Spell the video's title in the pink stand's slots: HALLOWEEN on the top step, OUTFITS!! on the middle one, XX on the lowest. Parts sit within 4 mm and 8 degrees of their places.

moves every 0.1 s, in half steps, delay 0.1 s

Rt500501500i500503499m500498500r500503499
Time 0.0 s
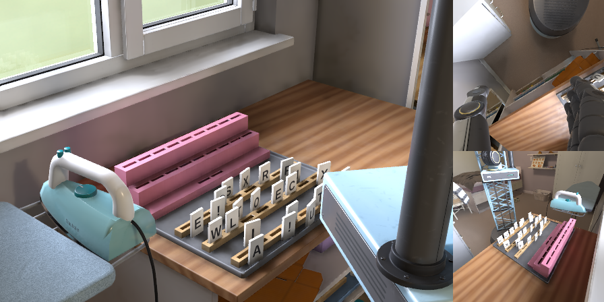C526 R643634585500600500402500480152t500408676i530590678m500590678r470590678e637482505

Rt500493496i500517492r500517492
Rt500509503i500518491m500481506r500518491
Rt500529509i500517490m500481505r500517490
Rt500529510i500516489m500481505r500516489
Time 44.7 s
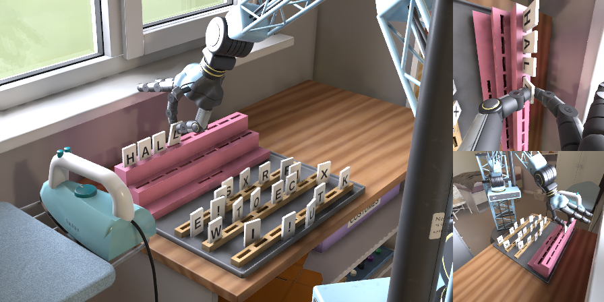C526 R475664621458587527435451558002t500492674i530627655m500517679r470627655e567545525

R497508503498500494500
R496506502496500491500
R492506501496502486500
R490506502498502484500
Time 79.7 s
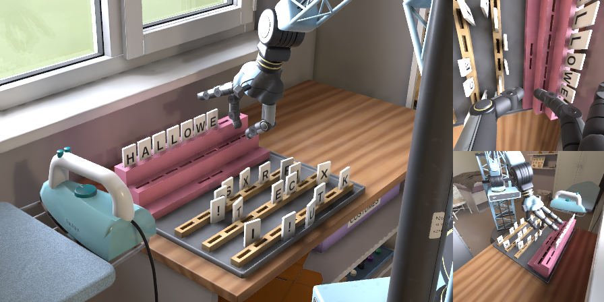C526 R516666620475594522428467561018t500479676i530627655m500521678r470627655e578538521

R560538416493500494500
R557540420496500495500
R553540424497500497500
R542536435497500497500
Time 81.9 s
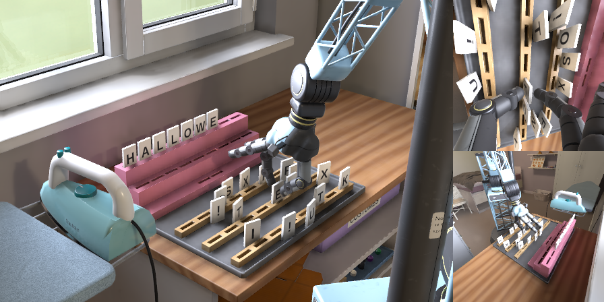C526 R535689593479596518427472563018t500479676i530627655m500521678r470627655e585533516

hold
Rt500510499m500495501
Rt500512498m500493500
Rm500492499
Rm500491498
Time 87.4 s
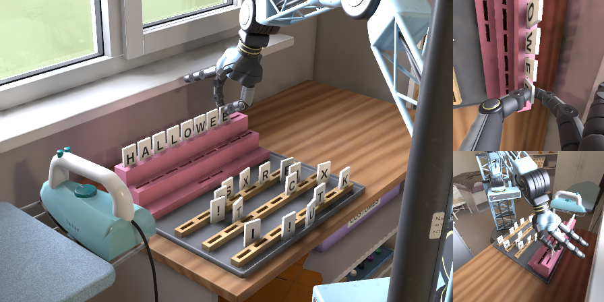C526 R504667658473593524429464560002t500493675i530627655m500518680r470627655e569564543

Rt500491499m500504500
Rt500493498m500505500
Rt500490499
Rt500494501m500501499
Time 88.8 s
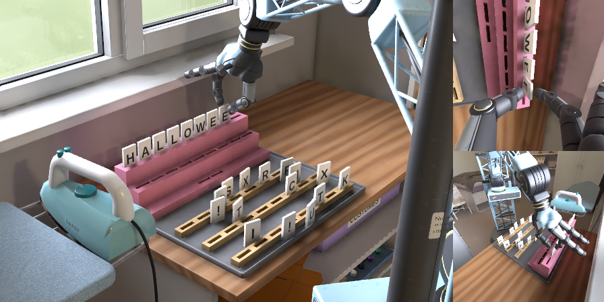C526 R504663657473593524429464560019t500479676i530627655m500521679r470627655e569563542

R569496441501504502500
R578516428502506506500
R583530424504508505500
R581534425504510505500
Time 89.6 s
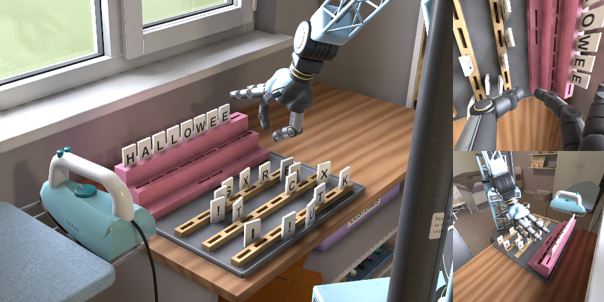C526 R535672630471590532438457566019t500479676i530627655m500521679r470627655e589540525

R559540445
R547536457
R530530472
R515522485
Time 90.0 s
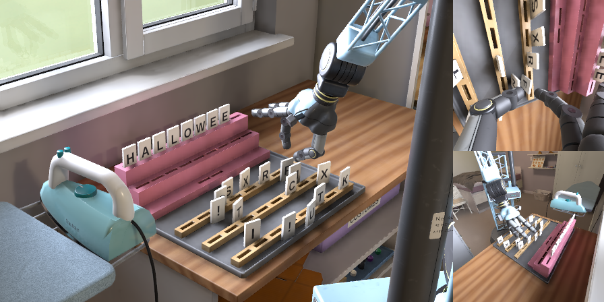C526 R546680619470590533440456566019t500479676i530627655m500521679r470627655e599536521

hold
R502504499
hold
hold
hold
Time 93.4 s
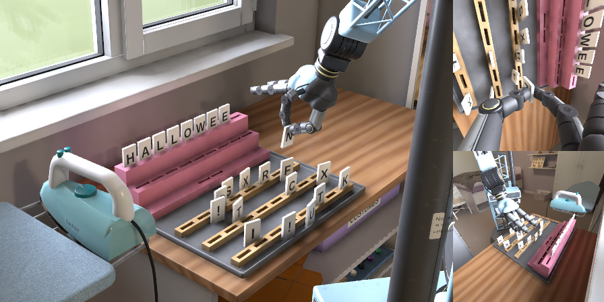C526 R543664626468589531439455565001t500492675i530627655m500517680r470627655e600534518

R438472591500490506500
R439488593500492506500
R437498593500492506500
R437508589500494506500
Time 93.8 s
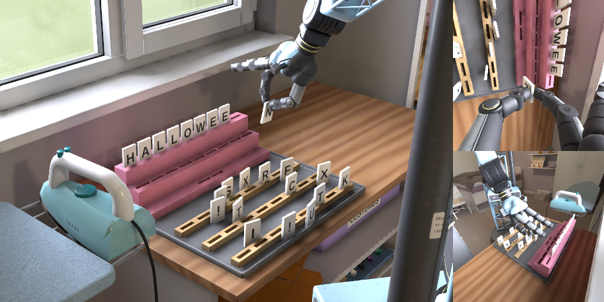C526 R531657644462588528436453561001t500492675i530627655m500517680r470627655e595543530

R439516582502496506500
R443520567
R454520550
R470518532
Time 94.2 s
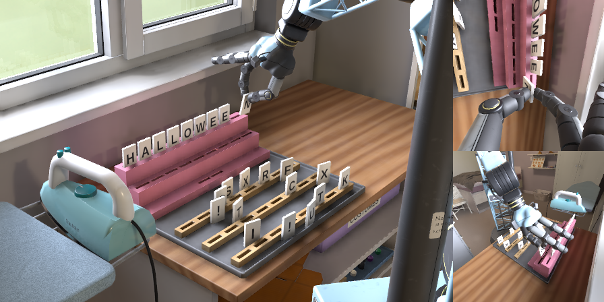C526 R518659661459587526435452559001t500492675i530627655m500517680r470627655e589559543

R484514518
R492508508
hold
hold
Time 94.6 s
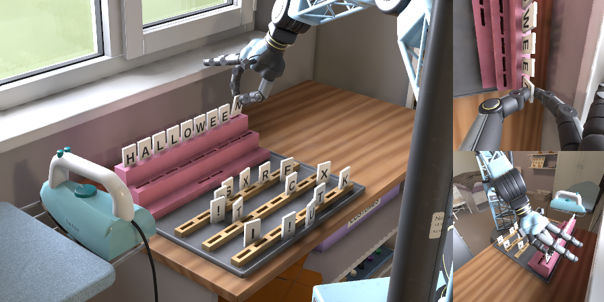C526 R514662666459587527435451559001t500492675i530627655m500517680r470627655e585564547

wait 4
R500500500
R498502501497500499500
R501506502
R501510502498498501500
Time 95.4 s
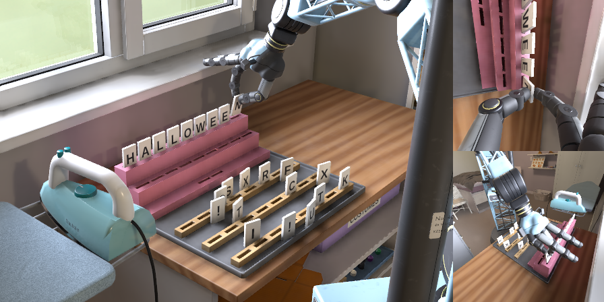C526 R514662666459587527435451559001t500492675i530627655m500517680r470627655e585564547

R503510503
R502510504497500499500
R496508502498500494500
R494508500498500490500
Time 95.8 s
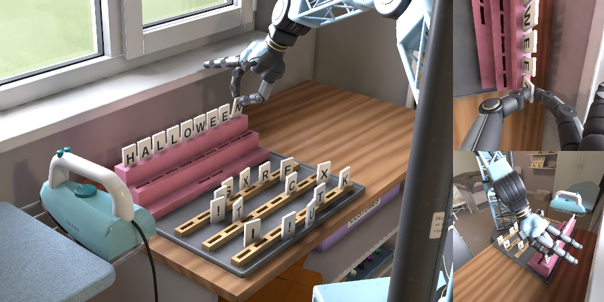C526 R514665667459588525435452559001t500492675i530627655m500517680r470627655e585566548

R492504501498502486500
R490506502498502484500
R487506501497500482500
R492506501496500486500
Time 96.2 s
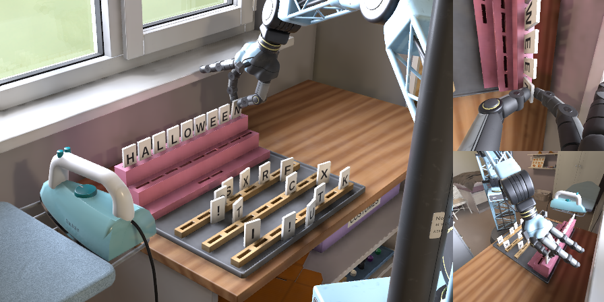C526 R513666667467591524431459560001t500492675i530627655m500517680r470627655e578568548

R496502502
hold
hold
Rt500494500m500500499
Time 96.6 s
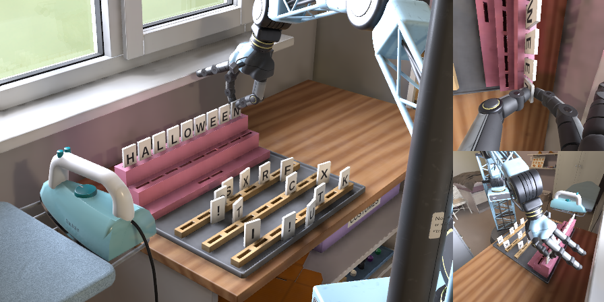C526 R512667667472593523429464561001t500493675i530627655m500517680r470627655e573571549

Rt500491499m500504500
Rt500493498m500505500
Rt500491499
Rt500494501m500501499
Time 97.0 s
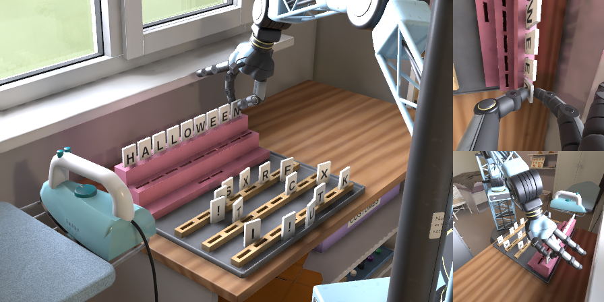C526 R512667667472593523429464561011t500486674i530627655m500520680r470627655e573571549

Rt500496502
Rt500498502
Rm500499499
Rt500499501
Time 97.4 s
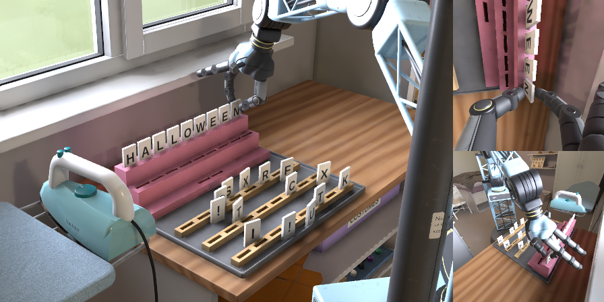C526 R512667667472593523429464561018t500480675i530627655m500521679r470627655e573571549

hold
hold
R500486500
R500470496
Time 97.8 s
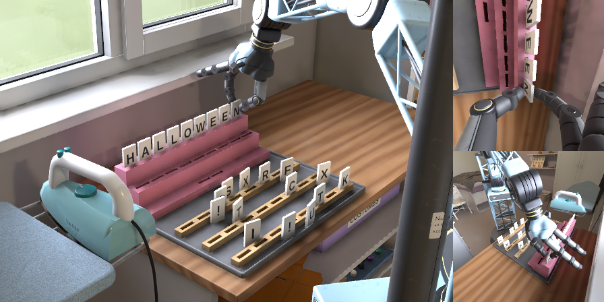C526 R512667667472593523429464561018t500479676i530627655m500520678r470627655e573571549

R496460469
R492464438499500498500
R488480410
R488498394498500496500
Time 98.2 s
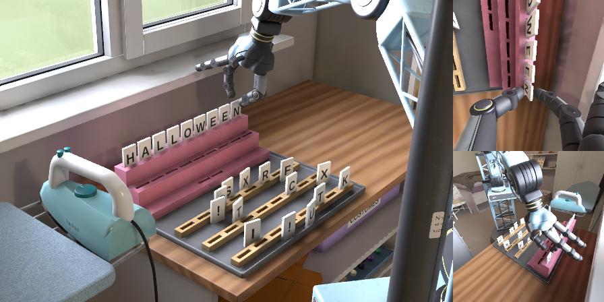C526 R511660661472593523429464561018t500479676i530627655m500520678r470627655e574563544

R488514388497500497500
R486520389496500495500
R487524391496500495500
R487526391496500495500
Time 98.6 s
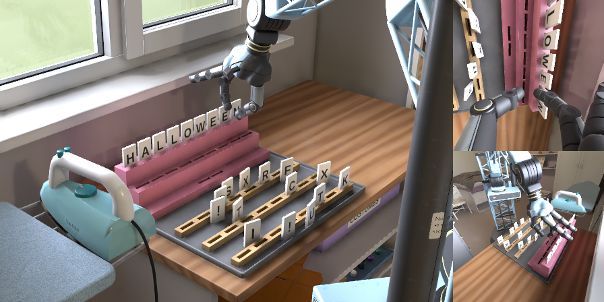C526 R508662639474594522429466561018t500479676i530627655m500520678r470627655e574548531

R487528391494500496500
R488530392494500496500
R486532393496498495500
R487534395496498495500
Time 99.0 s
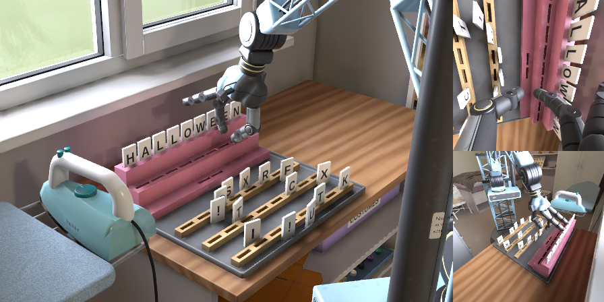C526 R506668617477595520428469562018t500479676i530627655m500520678r470627655e572539520

R487536397
R490536404
R492532419
R493530436
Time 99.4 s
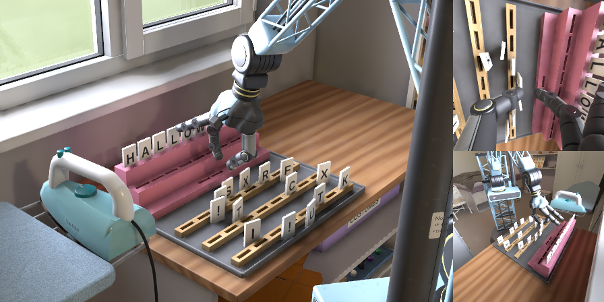C526 R503675596478596518427472562018t500479676i530627655m500520678r470627655e569534512

R495526461
R497518477
R501510491
R499504498
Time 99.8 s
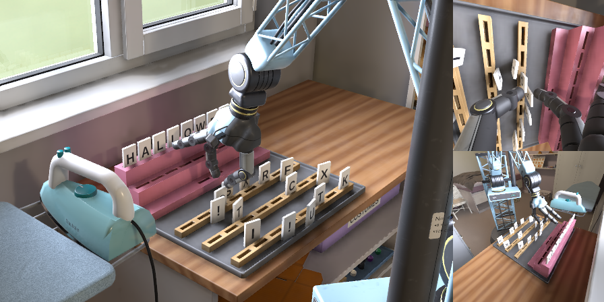C526 R502681586479596518427472562018t500479676i530627655m500520678r470627655e567533509

hold
hold
hold
R500510500
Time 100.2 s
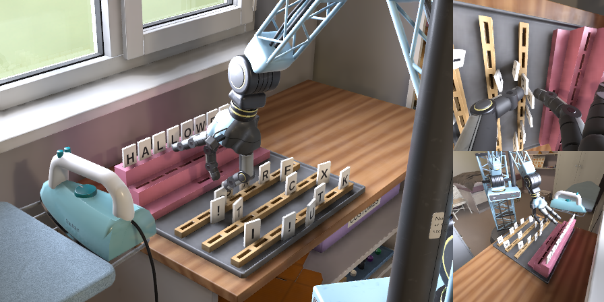C526 R502681586479596518427472562018t500479676i530627655m500520678r470627655e567533509

R500520500
R497530499499502498500
R497530499
R497526499
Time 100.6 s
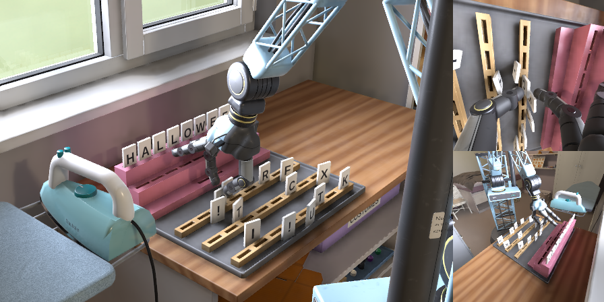C526 R501685586479596518427473563018t500479676i530627655m500520678r470627655e566535511

R500516500
R500506500
hold
hold
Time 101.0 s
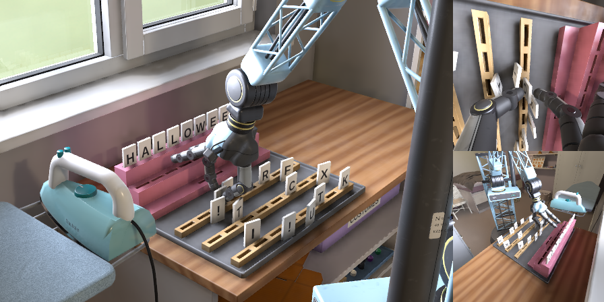C526 R501688586479596518427473563018t500479676i530627655m500520678r470627655e564536513

R502500499
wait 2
Rt500512498m500492499
hold
Rm500492499
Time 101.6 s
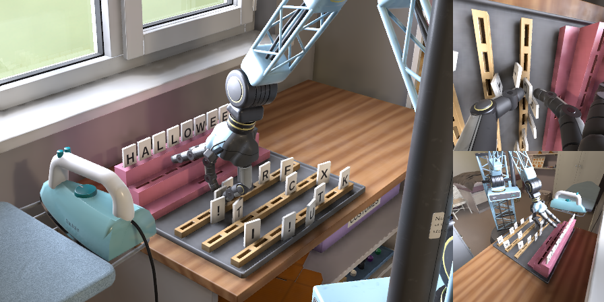C526 R501689585479596518427473563014t500481675i530627655m500518678r470627655e564536513

Rt500506499m500492499
Rt500509498
Rt500512496m500491497
Rt500513495m500489496
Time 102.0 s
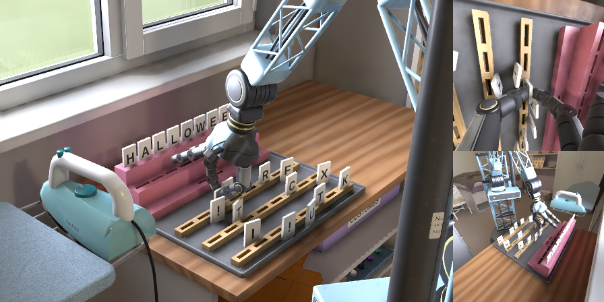C526 R501688585479596518427473563003t500489675i530627655m500514679r470627655e564536513

Rt500513494m500488495
Rt500513494
Rt500512494
hold
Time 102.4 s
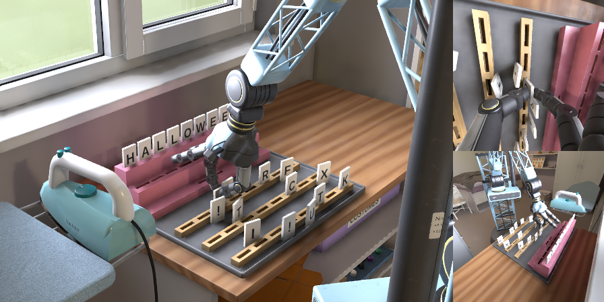C526 R501689585479596518427473563001t500491675i530627655m500516679r470627655e564536513

hold
R500484500
R497468499
R482448499501498502500
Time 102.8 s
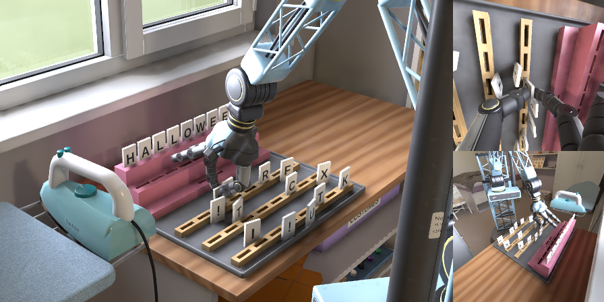C526 R501687585480596518427473563001t500492675i530627655m500516679r470627655e564536512

R462440496502498506500
R435444495505500511500
R414452492508500518500
R403464495509500522500
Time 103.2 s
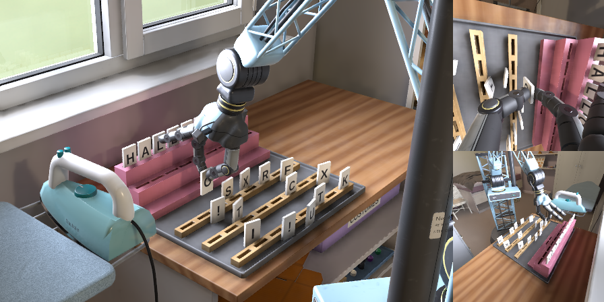C526 R492675585474595520429467562001t500492675i530627655m500516679r470627655e565532507

R401472496509500522500
R402482498508500520500
R405492501507500517500
R421502509505500511500
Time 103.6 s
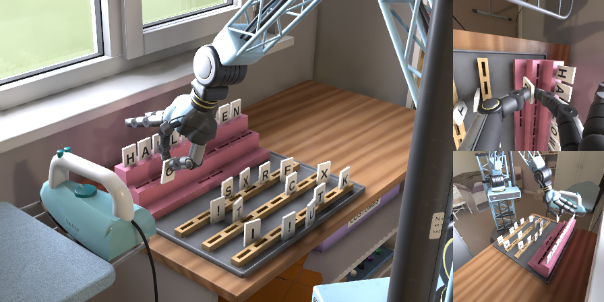C526 R471670584461589525434454559001t500492675i530627655m500516679r470627655e563533507

R439508510
R463514511
R479512507
R493510505
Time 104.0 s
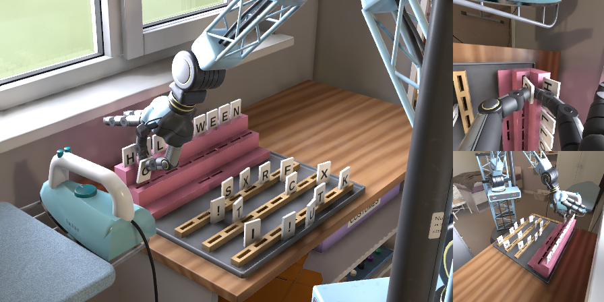C526 R460672586459587526435451559001t500492675i530627655m500516679r470627655e556537509

hold
hold
hold
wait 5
Re507502506
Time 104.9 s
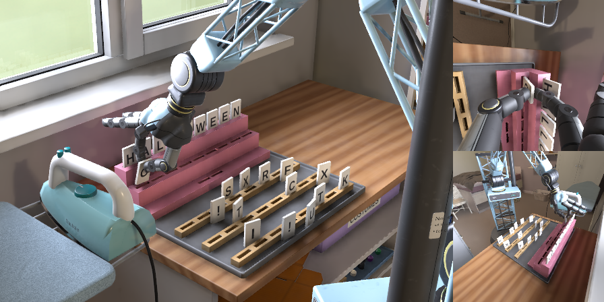C526 R459673587458587527436451559001t500492675i530627655m500516679r470627655e555538510

Re513502510
R500500500499500498500
R501504502
R498508501499498498500
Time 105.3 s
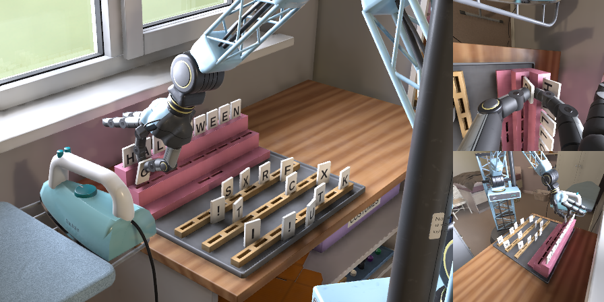C526 R459673587459587527435451559001t500492675i530627655m500516679r470627655e556539511

R501510502
R501508502497500499500
R501508502
R499508503498500494500
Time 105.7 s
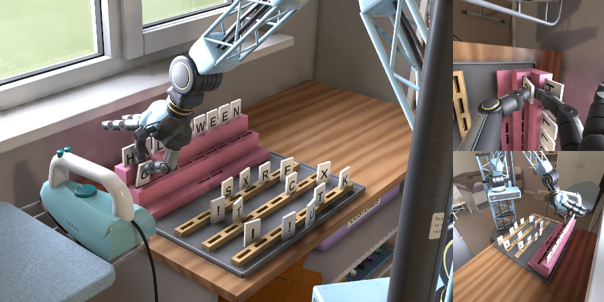C526 R459674587459588526434453559001t500492675i530627655m500516679r470627655e555540513

R494508502498500490500
R491508499499502487500
R491508499501502487500
R493506499504500488500
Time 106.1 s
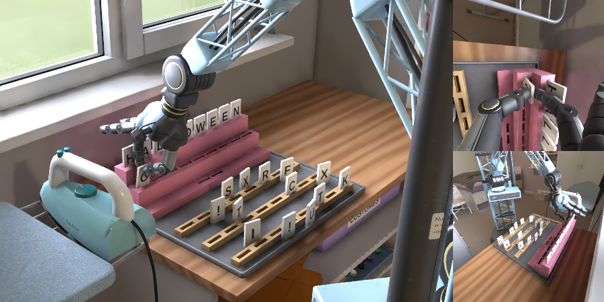C526 R458676587464590524432457560001t500492675i530627655m500516679r470627655e551542512

hold
hold
hold
hold
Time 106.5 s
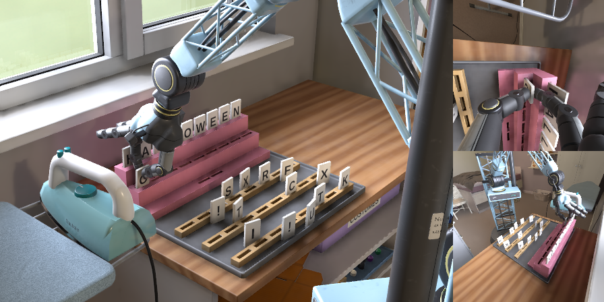C526 R457677587469592526430460559001t500492675i530627655m500516679r470627655e546542509

Rt500489501m500503500
Rt500490499m500505500
Rm500506500
Rt500492500m500503500
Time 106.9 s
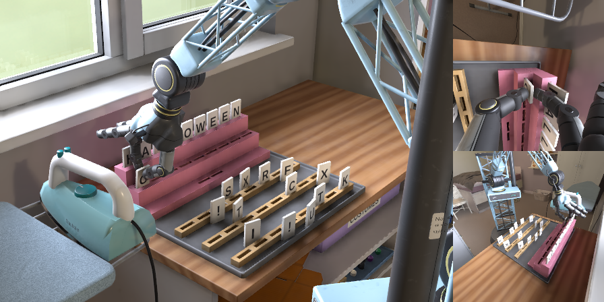C526 R457677587469592526430460559009t500486675i530627655m500518679r470627655e546542509

Rt500495501m500500499
Rt500498501m500498499
Rt500500501m500499499
Rt500500501
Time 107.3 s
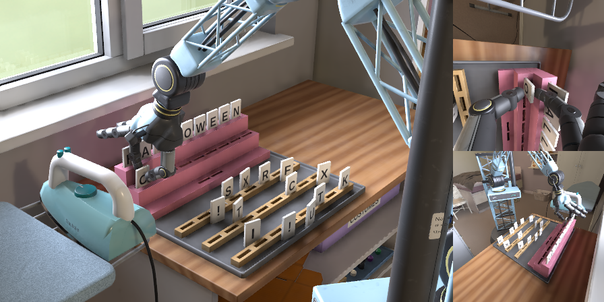C526 R457677587469592526430460559018t500479675i530627655m500520678r470627655e546542509

hold
Rm500501500
hold
hold
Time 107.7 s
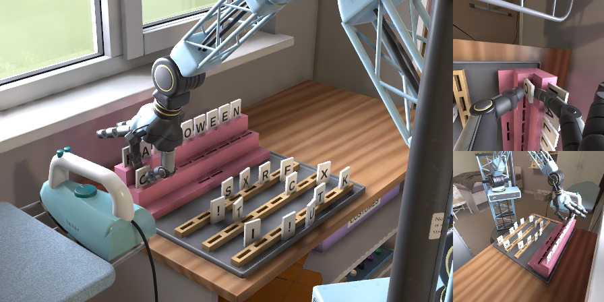C526 R457677587469592526430460559018t500479676i530627655m500520678r470627655e546542509

R502486499
R506472500
R534466494
R568474491
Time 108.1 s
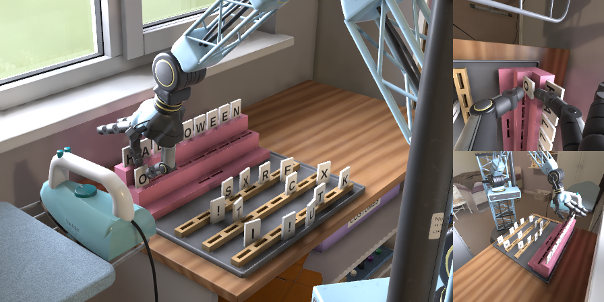C526 R458674587469592526430460559018t500479676i530627655m500521678r470627655e547541508

R596484486499500498500
R609494485497498497500
R610500484497494497500
R611504486496492495500
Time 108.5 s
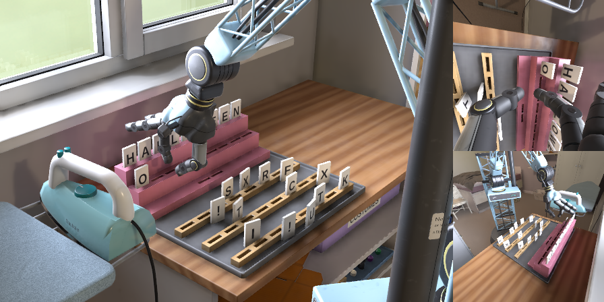C526 R478671584470592525429461559018t500479676i530627655m500521678r470627655e559534505

R612504483495492493500
R610506484495490493500
R610508484495490493500
R611510486495490493500
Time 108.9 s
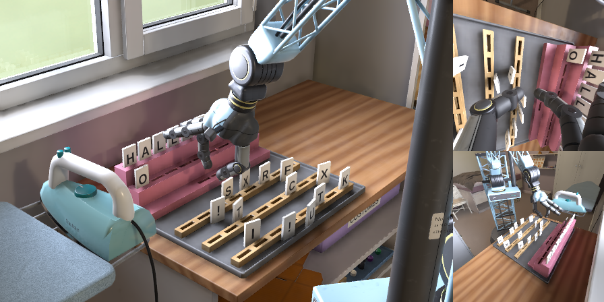C526 R501672581472594521424465554018t500479676i530627655m500521678r470627655e574528504

R610510484493492494500
R610510484493492494500
R610514484495492493500
R609516485496492495500
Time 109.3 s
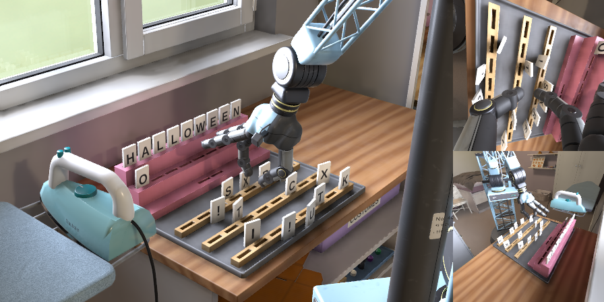C526 R523675577474595516419470551018t500479676i530627655m500521678r470627655e587525503

R606516484
R600518484499498498500
R583520487
R565520490
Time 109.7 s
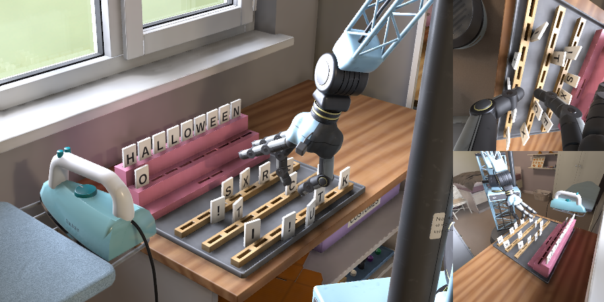C526 R545678574476596515417471548018t500479676i530627655m500521678r470627655e599523501

R543518495
R523516497
R508510499
hold
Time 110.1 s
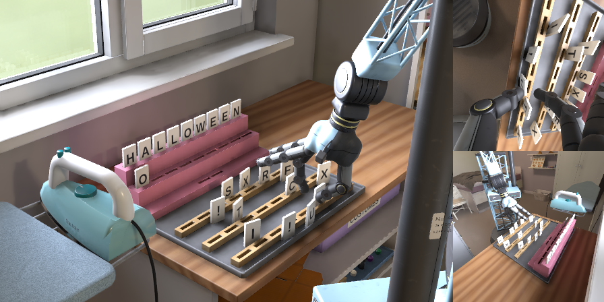C526 R552682573476596515417472548018t500479676i530627655m500521678r470627655e604524502

hold
hold
hold
R500510500
R500520500
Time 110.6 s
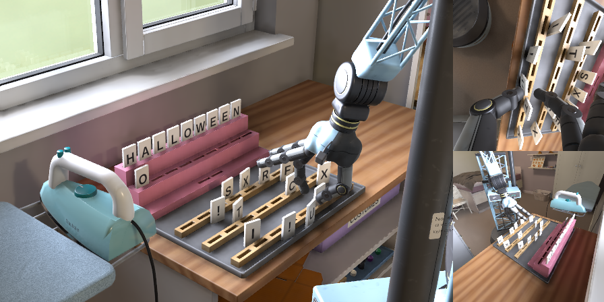C526 R553682573476596515417472549018t500479676i530627655m500521678r470627655e604524502

R500530500497500499500
R501530502
R500526500
R502516499500498500500
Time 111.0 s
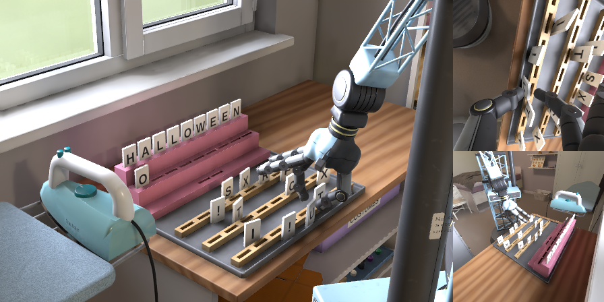C526 R553687573476596514417473549018t500479676i530627655m500521678r470627655e604527507

R502506499
R500502500
hold
hold
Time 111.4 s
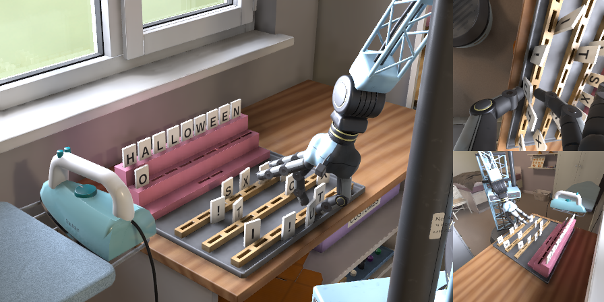C526 R553689573476596513417473548018t500479676i530627655m500521678r470627655e604528509

Rt500512498m500493500
hold
Rm500493499
Rt500505499m500492498
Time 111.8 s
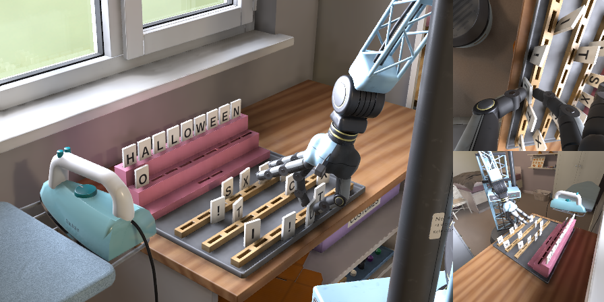C526 R553689573476596513417473548006t500487675i530627655m500516678r470627655e604528508

Rt500507498m500492498
Rt500509498
Rt500511497
Rt500511497m500492498
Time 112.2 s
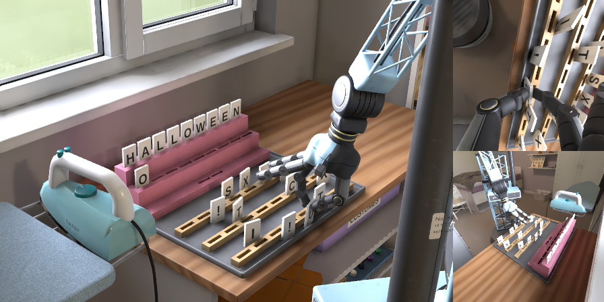C526 R553689573476596513417473548002t500490675i530627655m500515679r470627655e604528508

Rt500510496
hold
hold
R500484500
